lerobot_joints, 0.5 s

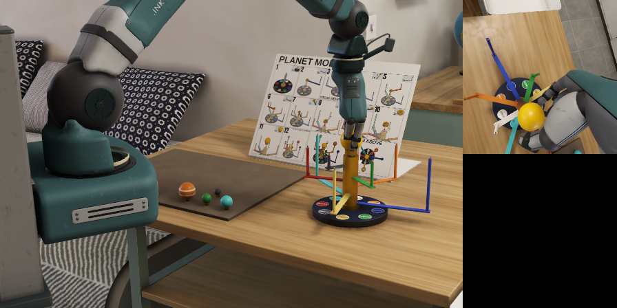R joints -9 36 89 55 128, 625 112 1004, 29 53 -80, -39 -70 -60, 37, tips 15 11 124, 15 83 126, 6 44 74. Torso joints 677. Base. Camera -169 -1032 1372, 40 87 -29, 91 -42 -3
{"j1.pos": -9.5, "j2.pos": 36.4, "j3.pos": 88.5, "j4.pos": 55.3, "j5.pos": 128.3, "grip.pos": 39, "thumb_x.pos": 15.2, "thumb_y.pos": 11.1, "thumb_z.pos": 124.2, "index_x.pos": 14.8, "index_y.pos": 82.5, "index_z.pos": 125.7, "middle_x.pos": 6.3, "middle_y.pos": 43.8, "middle_z.pos": 74.0, "t1.pos": 676.9, "forward.pos": 0.0, "left.pos": 0.0, "turn_left.pos": 0.0}

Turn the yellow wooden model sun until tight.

{"j1.pos": -7.5, "j2.pos": 43.0, "j3.pos": 76.8, "j4.pos": 60.3, "j5.pos": 60.8, "grip.pos": 39, "thumb_x.pos": 15.2, "thumb_y.pos": 10.9, "thumb_z.pos": 124.2, "index_x.pos": 14.9, "index_y.pos": 82.5, "index_z.pos": 125.7, "middle_x.pos": 6.3, "middle_y.pos": 43.8, "middle_z.pos": 74.2, "t1.pos": 676.9, "forward.pos": 0.0, "left.pos": 0.0, "turn_left.pos": 0.0}
